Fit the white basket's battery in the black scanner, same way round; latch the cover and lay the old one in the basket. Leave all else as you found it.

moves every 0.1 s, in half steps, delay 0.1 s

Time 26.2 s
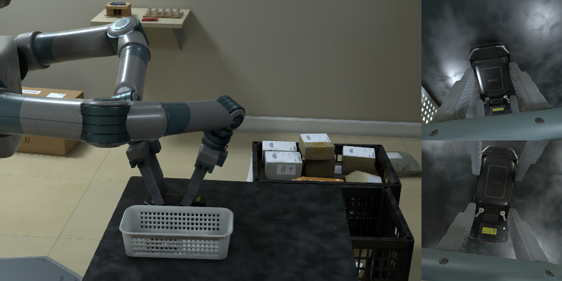C524 R487708620462593504512500599052e445630567 L470708622531595496512500599057e441620706

R500496500500500498488
hold
hold
hold
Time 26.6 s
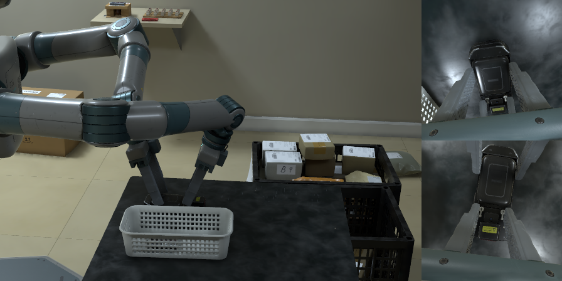C524 R488708620463593504512500599040e445630567 L470708622531595496512500599057e441620706

R499498502
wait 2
R502500501500500500507
R506500501
R508504500
R504508501
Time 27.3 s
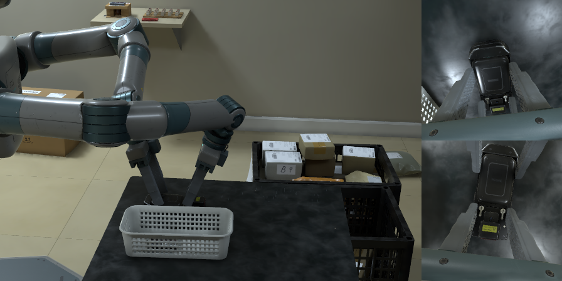C524 R488708620463593504512500599047e445631567 L470708622531595496512500599057e441620706

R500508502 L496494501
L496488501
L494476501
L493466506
